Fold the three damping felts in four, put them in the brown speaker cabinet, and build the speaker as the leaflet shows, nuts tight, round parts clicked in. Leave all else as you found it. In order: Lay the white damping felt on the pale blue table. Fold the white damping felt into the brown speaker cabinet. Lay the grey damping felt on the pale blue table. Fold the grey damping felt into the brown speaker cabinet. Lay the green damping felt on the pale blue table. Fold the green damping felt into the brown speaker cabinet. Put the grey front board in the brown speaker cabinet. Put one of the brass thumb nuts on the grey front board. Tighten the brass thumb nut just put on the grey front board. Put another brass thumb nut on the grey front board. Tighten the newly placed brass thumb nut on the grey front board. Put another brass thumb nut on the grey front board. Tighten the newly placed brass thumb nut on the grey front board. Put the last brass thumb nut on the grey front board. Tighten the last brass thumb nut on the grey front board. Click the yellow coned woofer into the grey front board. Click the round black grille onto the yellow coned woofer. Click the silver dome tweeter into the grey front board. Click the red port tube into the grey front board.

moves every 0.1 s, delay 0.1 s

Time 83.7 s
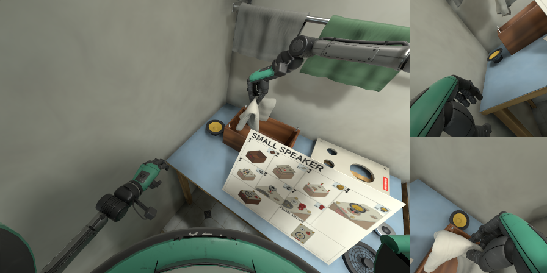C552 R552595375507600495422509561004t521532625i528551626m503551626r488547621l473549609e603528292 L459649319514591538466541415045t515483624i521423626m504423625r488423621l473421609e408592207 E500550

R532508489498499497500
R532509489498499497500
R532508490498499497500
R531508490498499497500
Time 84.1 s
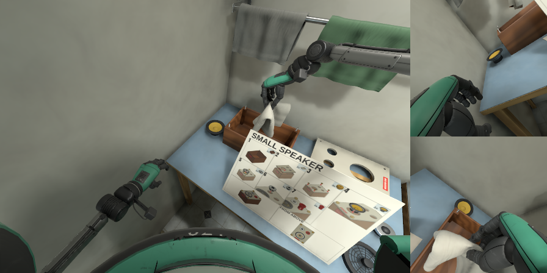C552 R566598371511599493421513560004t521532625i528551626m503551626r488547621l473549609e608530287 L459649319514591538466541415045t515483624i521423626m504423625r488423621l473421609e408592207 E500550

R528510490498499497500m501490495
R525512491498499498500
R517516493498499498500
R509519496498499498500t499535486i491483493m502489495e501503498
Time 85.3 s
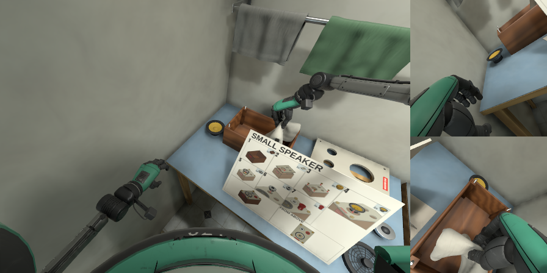C552 R581622366519597487422523558004t517533626i520553626m502550626r488547621l473549609e610538285 L459649319514591538466541415045t515483624i521423626m504423625r488423621l473421609e408592207 E500550

R500524498499500498500
R500521498499500498500e496508503
R500516499e496506504
R499511499e498504502
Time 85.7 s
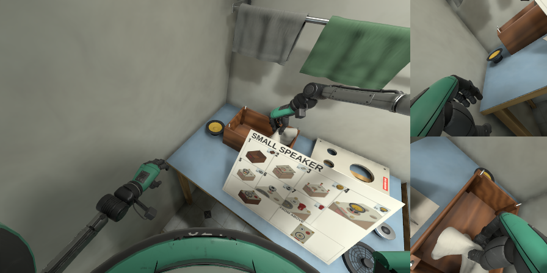C552 R582631365521597485422526557003t517533626i520553626m502550626r488547621l473549609e608542287 L459649319514591538466541415045t515483624i521423626m504423625r488423621l473421609e408591207 E500550

hold
R499502499
hold
hold
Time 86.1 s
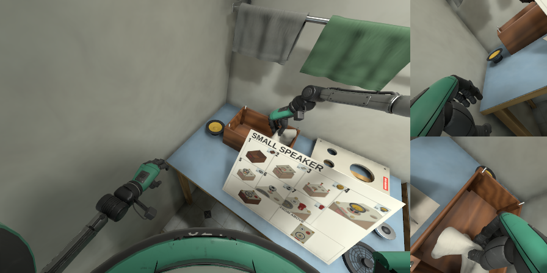C552 R582632365521597485422526557003t517533626i520553626m502550626r488547621l473549609e607542288 L459649319514591538466541415045t515483624i521423626m504423625r488423621l473421609e408592207 E500550

hold
hold
hold
R499500499
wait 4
R497502500
R496504501
R494507502
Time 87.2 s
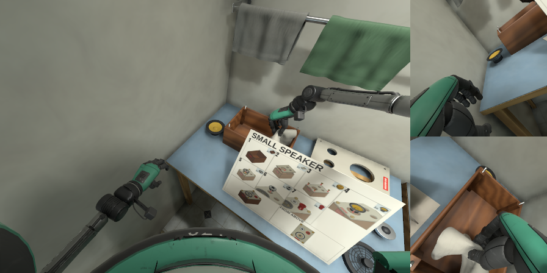C552 R582632365521597485422526557003t517533626i520553626m502550626r488547621l473549609e607542288 L459649319514591538466541415045t515483624i521423626m504423625r488423621l473421609e408592207 E500550

R492510503499500500500
R490511505
R489510506
R488508507
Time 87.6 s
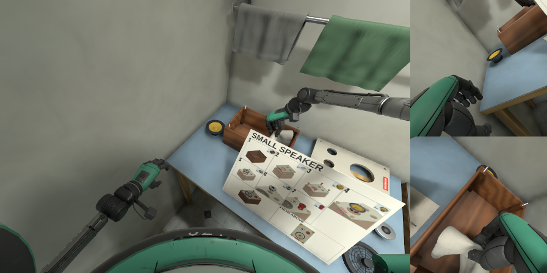C552 R580635366521597484422526557003t517533626i520553626m502550626r488547621l473549609e604545291 L459649319514591538466541415045t515483624i521423626m504423625r488423621l473421609e408592207 E500550

R488508508
R488508508
R488508508
R488507508
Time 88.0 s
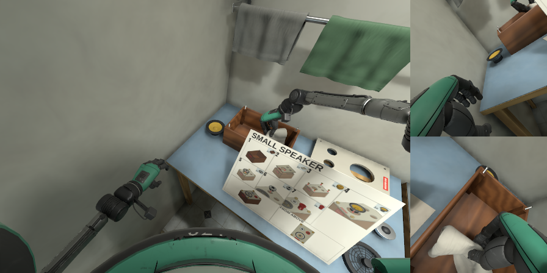C552 R575639370521597484422526557003t517533626i520553626m502550626r488547621l473549609e599548294 L459649319514591538466541415045t515483624i521423626m504423625r488423621l473421609e408592207 E500550

R488508507
R489508507501500500500
R489510506
R490510506501500501500
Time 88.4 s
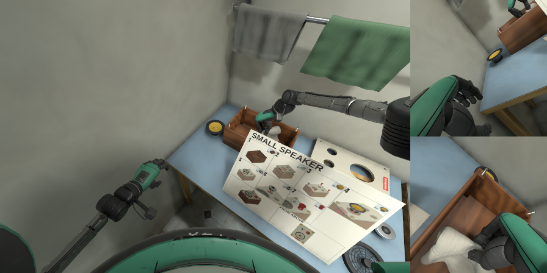C552 R570642373521597484422526557003t517533626i520553626m502550626r488547621l473549609e594551297 L459649319514591538466541415045t515483624i521423626m504423625r488423621l473421609e408592207 E500550

R490511506502500502500
R491512505502500502500
R492512505502500502500
R491512504502500502500
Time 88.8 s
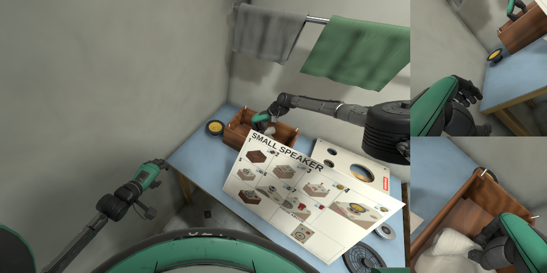C552 R567647376518597486421523558003t517533626i520553626m502550626r488547621l473549609e589555298 L459649319514591538466541415045t515483624i521423626m504423625r488423621l473421609e408592207 E500550

R492513504502500502500
R493514504502500503500
R494514503502500503500
R495514502503500503500
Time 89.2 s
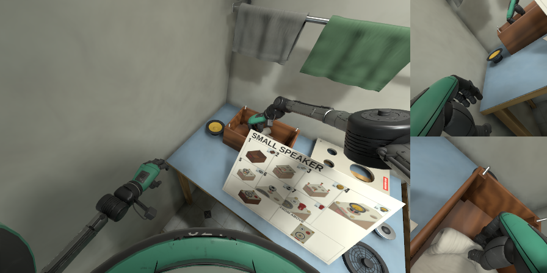C552 R564652378515598489421518558003t517533626i520554627m502550627r488547621l473549609e583561299 L459649319514591538466541415045t515483624i521423626m504423625r488423621l473421609e408592207 E500550

R495512502503500503500
R496510501m503489494
R497507500501501501500
R498504500
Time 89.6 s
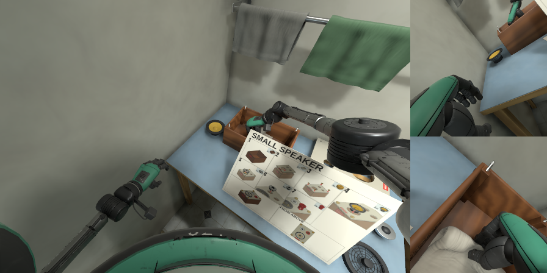C552 R562657379511599492420513558003t517534626i520554627m502550627r488547621l473549609e578566298 L459649319514591538466541415045t515483624i521423626m504423625r488423621l473421609e408592207 E500550

hold
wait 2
Rt502534485i499478491
R499500500t500523491i500488495m502497497r499506501l498506501
R499500500500499500500t498502497i501508500m500514500r499518502l497516501
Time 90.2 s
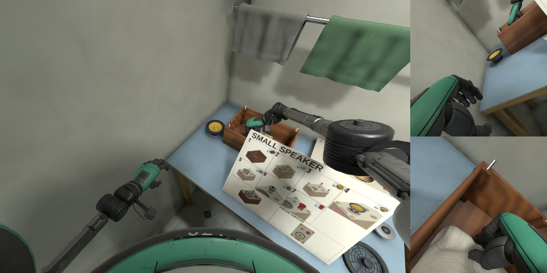C552 R562658379510599492420513559003t517534626i520554627m502550627r488547621l473549609e577567298 L459649319514591538466541415045t515483624i521423626m504423625r488423621l473421609e408592207 E500550

Rt497488499i500518499m501520499r500523501l499521500
Rt497484499i500521499m502517499r501516500l501520499
Rt498483499i499516497m502514498r501510499
Rt500493500i500505499m501507499r500506499l501506499
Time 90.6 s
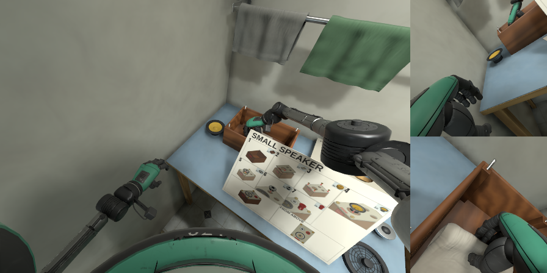C552 R562658379510599492420513558029t515525625i521570626m503568626r488569622l471571610e576567298 L459649319514591538466541415045t515483624i521423626m504423625r488423621l473421609e408592207 E500550

Rt500499500i500499500m500503500
hold
R498499499m500499500
hold
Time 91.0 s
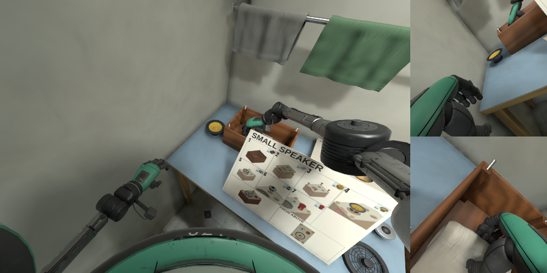C552 R562658379510599492420513558042t515518624i521575625m504575625r488575622l472576609e576567298 L459649319514591538466541415045t515483624i521423626m504423625r488423621l473421609e408592207 E500550

R499499499
R499499500
R499498500
hold
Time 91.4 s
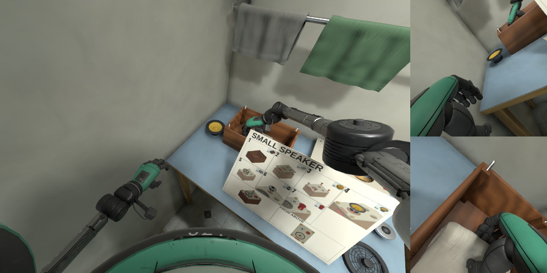C552 R562657379510599492420513558041t515519624i521575625m504575625r488575621l472576609e577567298 L459649319514591538466541415045t515483624i521423626m504423625r488423621l473421609e408592207 E500550

R498499499
hold
hold
hold
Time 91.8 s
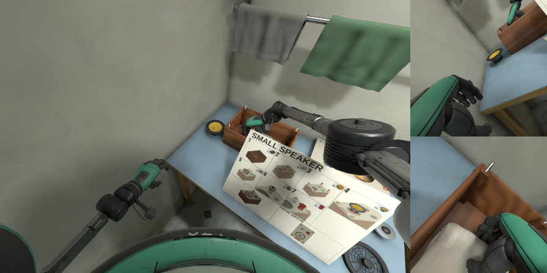C552 R561657379510599492420513558041t515519624i521575625m504575625r488575621l472576609e577566298 L459649319514591538466541415045t515483624i521423626m504423625r488423621l473421609e408592207 E500550

R499498499501500500500
R498494500501500501500
R498490500
R497487501501500501500
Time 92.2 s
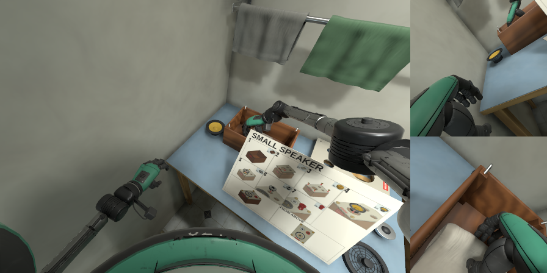C552 R561655380509599493420511559041t515519624i521575625m504574625r488575621l472576609e580565298 L459649319514591538466541415045t515483624i521423626m504423625r488423621l473421609e408592207 E500550

R497484501501500501500e516487499
R497483501501500501500e516485499
R498480499501501502500e519485497
R500478497501501502500e523485494
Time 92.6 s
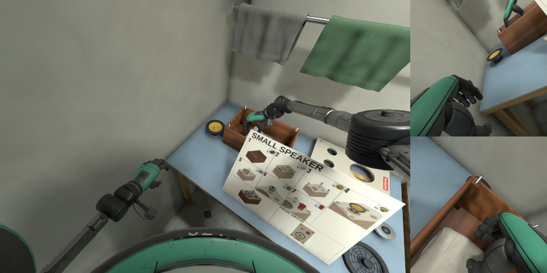C552 R560648380508600495420509559041t515519624i521575625m504574625r488575621l472576609e585560298 L459649319514591538466541415045t515483624i521423626m504423625r488423621l473421609e408591207 E500550

R503472496502502502500
R504470494501502502500
R506467494501502502500
R506467493501502502500
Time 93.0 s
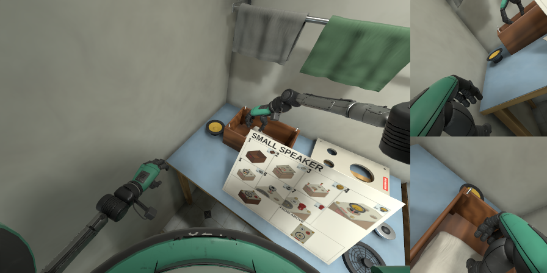C552 R562637379505600497421506561041t515519624i521574625m504574625r488575621l472576609e595552295 L459649319514591538466541415045t515483624i521423626m504423625r488423621l473421609e408592207 E500550

R506467493502503502500
R506467493501503502500e522480485
R506468494501503502500e519481485
R505471494501502502500e516485487
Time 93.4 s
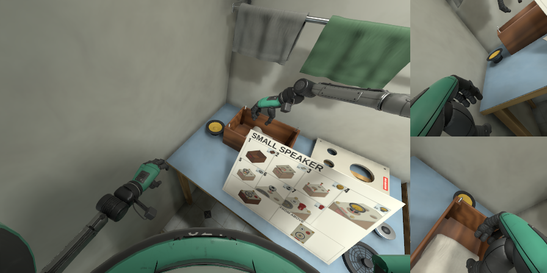C552 R565622376502600499423502564041t515519624i521574625m504574625r488575621l472576609e605544290 L459649319514591538466541415045t515483624i521423626m504423625r488423621l473421609e408591207 E500550

R503477496
R502486497500501501500
R500493498
hold
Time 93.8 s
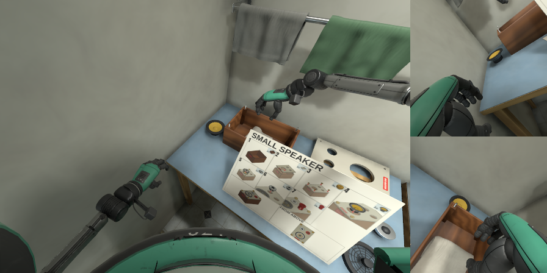C552 R567614375500600500425500566041t515519624i521574625m504574625r488575621l472576609e609539286 L459649319514591538466541415045t515483624i521423626m504423625r488423621l473421609e408592207 E500550

hold
hold
R498504500e503515496 L499504500
R497511500e505540491 L499511500e505512499
R499520500e505560488 L499520500e505520499
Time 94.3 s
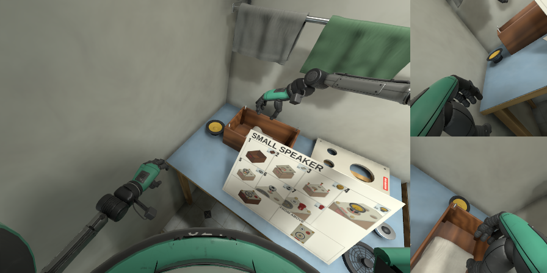C552 R566614375500600500424500565041t515519624i521574625m504574625r488575621l472576609e610540286 L459649319514591538466541415045t515483624i521423626m504423625r488423621l473421609e408592207 E500550

R501525500e502565488 L499524500e504525499
R500520501e500559490 L499522500e504524499
R498512501e497548492 L499515500e504518499
Re495532494
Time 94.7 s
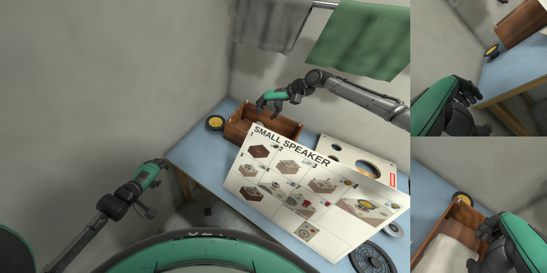C552 R567614373500600500425500566041t515519624i521574625m504574625r488575621l472576609e610556280 L459649317514591538466540415045t515483624i521423626m504423625r488423621l473421609e408591206 E500550

R499498500
hold
hold
hold
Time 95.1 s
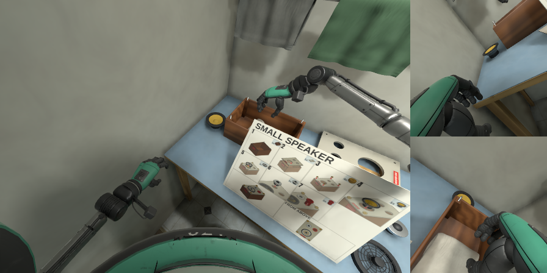C553 R567613373500600500425500566041t515519624i521574625m504574625r488575621l472576609e609562279 L459648317514591538466541415045t515483624i521423626m504423625r488423621l473421609e408590205 E500550

R497505501t500504500i500496500m500497500r500496500l500495500
R496509502500499500500t500505500i500495500m500495500r500495500l500494500
R495516503500498500500i500495500r500495500l500494500
R494521505501498500500t500504500i500495500m500495500r500495500l500495500
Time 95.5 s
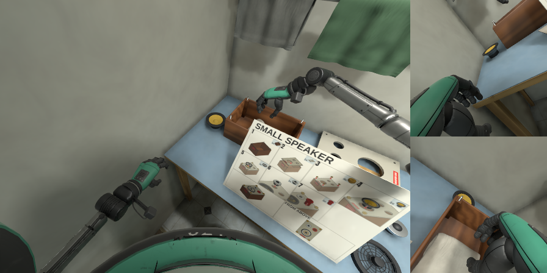C553 R566614373500600500424500565035t515522624i521571625m504572625r488572621l472572609e608562279 L459648317514591538466541415045t515483624i521423626m504423625r488423621l473421609e408590205 E500550

R494525505501498500500t500503500i500495500m500495500r500495500l500495500
R493527505500497500500t500503500i500495500m500495500r500495500l500495500
R493527505500497500500t500504500i500495500m500495500r500495500l500495500
R493527505501497500500t500504500i500495500m500495500r500495500l500495500
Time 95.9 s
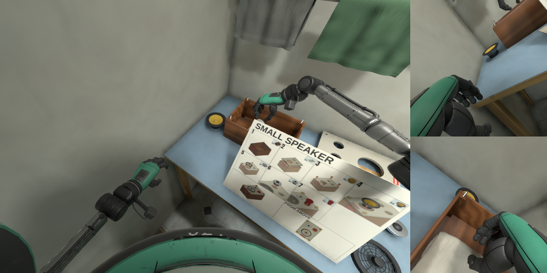C553 R564624375499600500422499563025t515526624i521565625m504566625r488565621l472566609e604566282 L459648317514591538466541415045t515483624i521423626m504423625r488423621l473421609e408591205 E500550

R493526505501498500500t500504500i500495500m500495500r500495500l500495500
R494525504501498500500t500504500i500494500m500495500r500495500l500496500 L499501500
R495522503t500504500m500495500r500496500
R497520502500499501500t500504500
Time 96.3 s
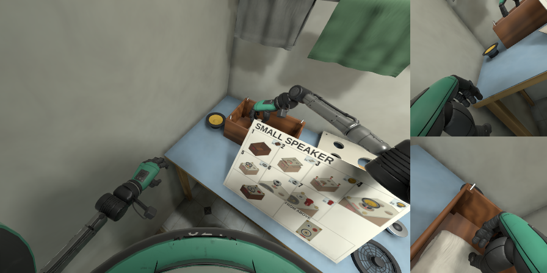C553 R562634377499600501420498560014t515530624i521559626m504559625r488559622l472560609e598570284 L459648317514591538466541415045t515483624i521423626m504423625r488423621l473421609e408591205 E500550

R498518501t500504500
R498517500t500505500
R498516500501500500500t500506498i500497498m500498499
R499515500t500501500i500500499m499500500
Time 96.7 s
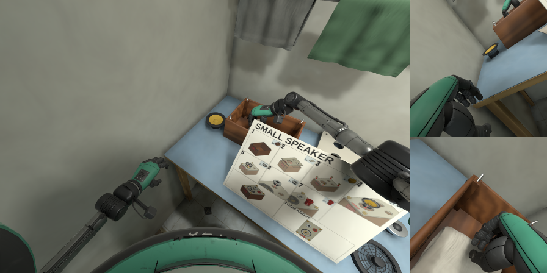C553 R561642378498600501419498559006t515535624i521556626m504556625r488557622l472559609e593573286 L459648317514591538466541415045t515483624i521423626m504423625r488423621l473421609e408591205 E500550

R499512499t500500501i500501500m500501500
R498508499t500499501
Ri500501501
hold
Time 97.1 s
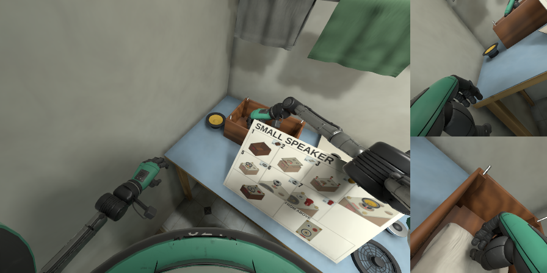C553 R561647378498600502419497559004t515537625i521556625m504556625r488557622l472559609e591574286 L459648317514591538466541415045t515483624i521423626m504423625r488423621l473421609e408590205 E500550

hold
R499501500
hold
R499502500
hold
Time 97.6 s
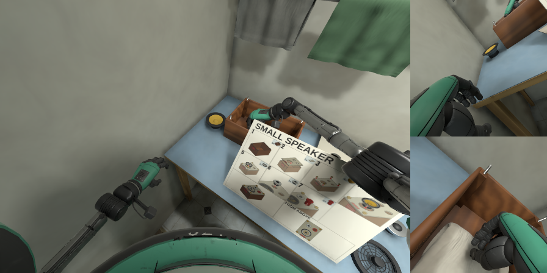C553 R561647378498600502419497559004t515537624i521556625m504556625r488557622l472559609e591575286 L459648317514591538466541415045t515483624i521423626m504423625r488423621l473421609e408590205 E500550

R499502499
R499502499
R499502500
hold
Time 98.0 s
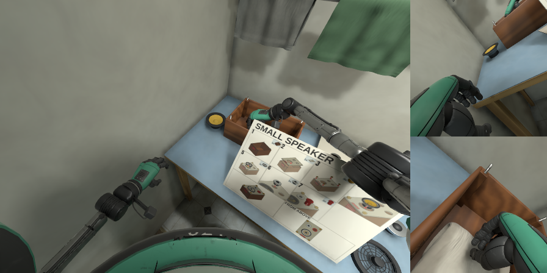C553 R561647378498600502419497559004t515538624i521556625m504556625r488557622l472559609e590575286 L459648317514591538466541415045t515483624i521423626m504423625r488423621l473421609e408590205 E500550

Ri500501500
R499502499m499500501
hold
hold
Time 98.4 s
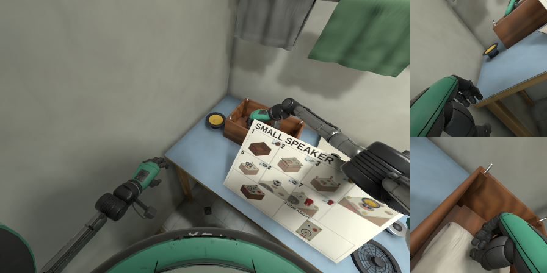C553 R561648378498600502419497559004t515537624i521556625m504556625r488557622l472559609e590575286 L459648317514591538466541415045t515483624i521423626m504423625r488423621l473421609e408590205 E500550

R499501500
R499502500
Rm500501500
hold
Ri500501501
Rm501502501
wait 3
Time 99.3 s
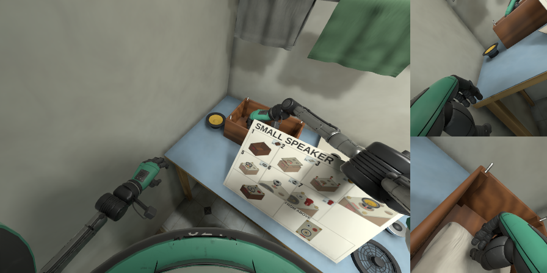C553 R561648378498600502419497559004t515537624i521557626m505556625r488557622l472559609e590575286 L459648317514591538466541415045t515483624i521423626m504423625r488423621l473421609e408591205 E500550

hold
Re504494502
Ri500500499m499502500e507489504
Re507486505
R499501500500500501500e506485505
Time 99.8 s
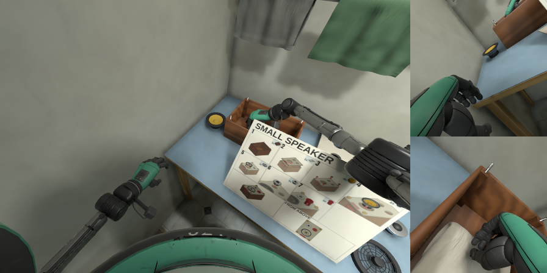C553 R561648378498600502419497559004t515537624i521556625m504557625r488557622l472559609e591573287 L459648317514591538466541415045t515483624i521423626m504423625r488423621l473421609e408590205 E500550

Rm500501501e505485506
Re504486506
R499501499e503486505
Re502487505
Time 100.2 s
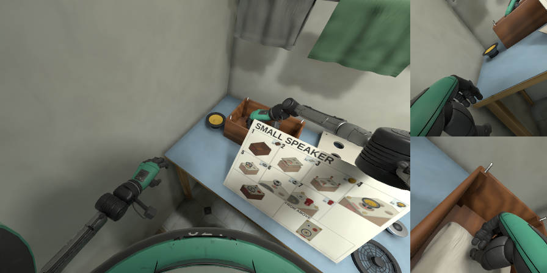C553 R561648378497600502419496559004t515537624i521556625m504557625r488557622l472559609e593566290 L459648317514591538466541415045t515483624i521423626m504423625r488423621l473421609e408591205 E500550

Rm500500501e501487506
Re500488506
Re499488506
Re498489506
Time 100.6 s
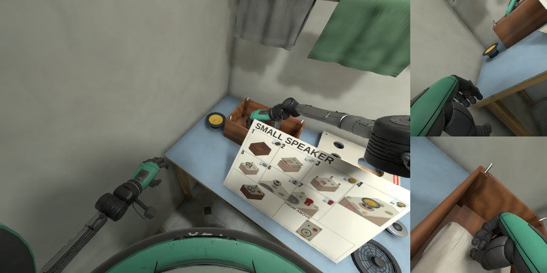C553 R561648378497600502420496559004t515537624i521557625m504556626r488557622l472559609e593561293 L459648317514591538466541415045t515483624i521423626m504423625r488423621l473421609e408591205 E500550

Re497490505
R500501499e497491505
Rm500501500e498495503
hold
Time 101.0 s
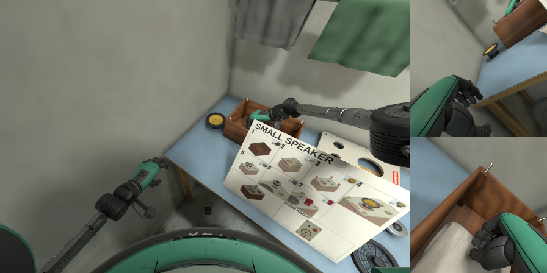C553 R561648378497600502419496559004t515537624i521557625m504556626r488557622l472559609e592556296 L459648317514591538466541415045t515483624i521423626m504423625r488423621l473421609e408591205 E500550

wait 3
R499502500
hold
hold
R498501500m499500500
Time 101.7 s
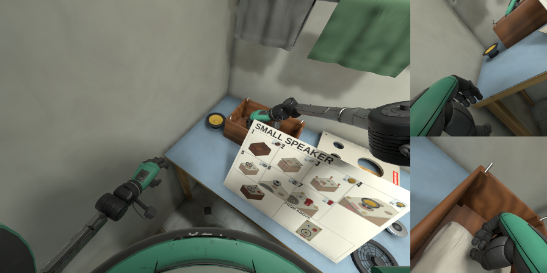C553 R561648378497600502419496559004t515537624i521557625m504556625r488557622l472559609e591555296 L459648317514591538466541415045t515483624i521423626m504423625r488423621l473421609e408591205 E500550

R497502501
R496502502
R495501503m500501500
R495501503
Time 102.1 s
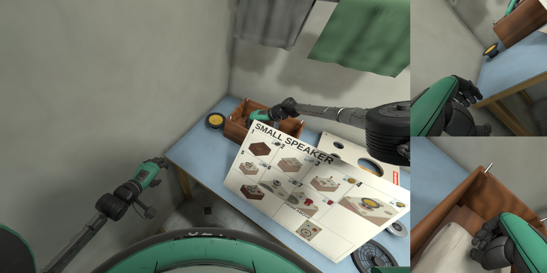C553 R560648379497600502419496559004t515537624i521556625m503556625r488557622l472559609e590556297 L459648317514591538466541415045t515483624i521423626m504423625r488423621l473421609e408591205 E500550

R494502503i500500501
R495502502m501501501
R495501502
R495502502t499500500
